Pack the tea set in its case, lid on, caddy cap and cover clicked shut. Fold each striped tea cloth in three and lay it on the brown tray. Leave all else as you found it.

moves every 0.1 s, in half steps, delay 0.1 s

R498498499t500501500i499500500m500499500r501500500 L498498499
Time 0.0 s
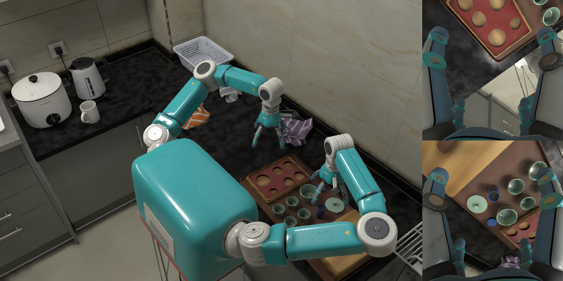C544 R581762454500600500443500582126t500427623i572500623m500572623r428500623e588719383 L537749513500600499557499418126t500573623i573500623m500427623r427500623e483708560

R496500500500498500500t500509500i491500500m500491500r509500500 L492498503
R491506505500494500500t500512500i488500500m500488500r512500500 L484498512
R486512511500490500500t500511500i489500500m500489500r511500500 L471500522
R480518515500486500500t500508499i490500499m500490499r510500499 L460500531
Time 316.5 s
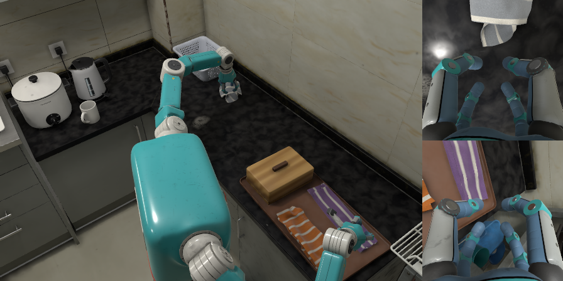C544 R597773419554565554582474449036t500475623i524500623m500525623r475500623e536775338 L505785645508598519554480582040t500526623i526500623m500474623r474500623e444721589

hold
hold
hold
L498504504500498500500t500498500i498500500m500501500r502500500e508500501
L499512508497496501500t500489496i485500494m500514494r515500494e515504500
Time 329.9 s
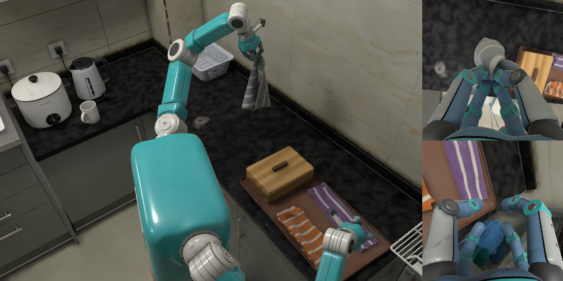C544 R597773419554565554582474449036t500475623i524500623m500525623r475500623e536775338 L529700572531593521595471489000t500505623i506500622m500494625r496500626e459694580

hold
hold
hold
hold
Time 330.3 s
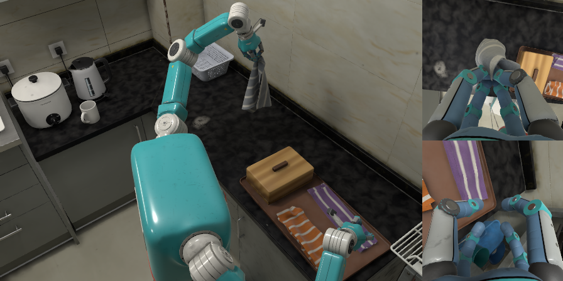C544 R597773419554565554582474449036t500475623i524500623m500525623r475500623e536775338 L529699572531593521595471489000t500505623i505500622m500494625r496500626e459694580

hold
hold
hold
hold
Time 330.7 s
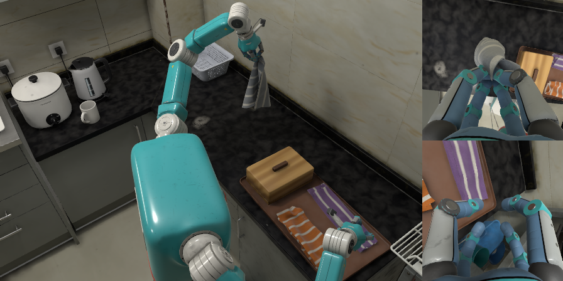C544 R597773419554565554582474449036t500475623i524500623m500525623r475500623e536775338 L529699572531593521595471489000t500505623i505500622m500494625r496500626e459694580

hold
hold
hold
hold
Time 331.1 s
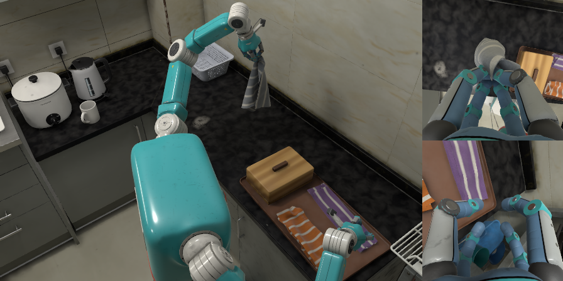C544 R597773419554565554582474449036t500475623i524500623m500525623r475500623e536775338 L529700572531593521595471489000t500505623i505500622m500494625r496500626e459694580

hold
hold
hold
hold
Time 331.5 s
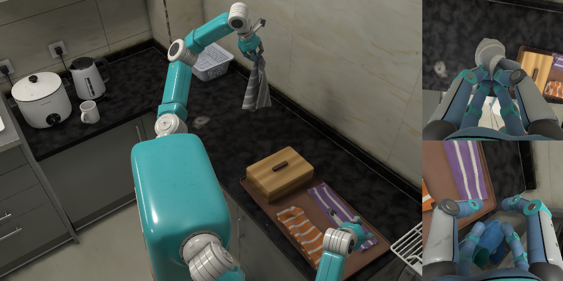C544 R597773419554565554582474449036t500475623i524500623m500525623r475500623e536775338 L529700572531593521595471489000t500505623i505500622m500494625r496500626e459694580

hold
Lm500543445
Li459500452
hold
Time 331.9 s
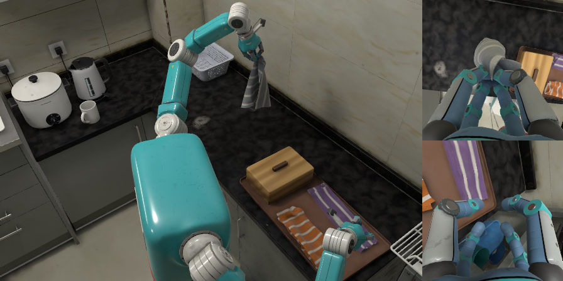C544 R597773419554565554582474449036t500475623i524500623m500525623r475500623e536775338 L529700572531593521595471489000t500505623i505500622m500494625r496500626e459694580

hold
hold
hold
hold
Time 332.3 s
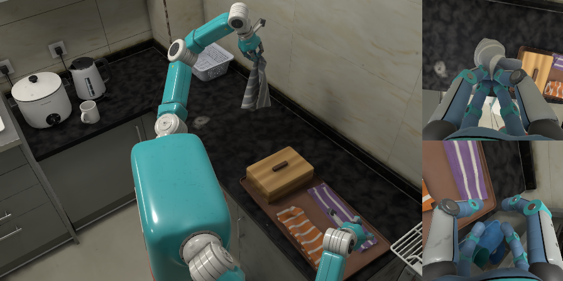C544 R597773419554565554582474449036t500475623i524500623m500525623r475500623e536775338 L529700572531593521595471489000t500505623i505500622m500494625r496500626e459694580

hold
hold
hold
hold
